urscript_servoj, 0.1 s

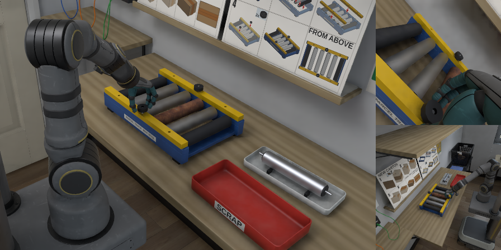R joints 28 -5 67 127 -39 31 70, 392 206 98, 0 0 -100, 100 -1 0, 36, tips 13 14 104, 18 63 105, 3 62 106. Torso joints 456. Base. Camera -259 -650 766, 58 59 -56, 74 -68 5
servoj([0.4815, -0.0858, 1.1633, 2.2240, -0.6729, 0.5423, 1.2238])
rq_move(142)
set_thumb([0.013, 0.014, 0.104])
set_index([0.018, 0.063, 0.105])
set_middle([0.003, 0.062, 0.106])
set_torso([0.456])
set_base([0.000, 0.000, 0.0000])

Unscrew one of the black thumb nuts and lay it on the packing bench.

servoj([0.4664, -0.0985, 1.1355, 2.2294, -0.6368, 0.5160, 1.1612])
rq_move(169)
set_thumb([0.013, 0.018, 0.104])
set_index([0.018, 0.058, 0.105])
set_middle([0.003, 0.056, 0.106])
set_base([0.000, 0.000, 0.0001])
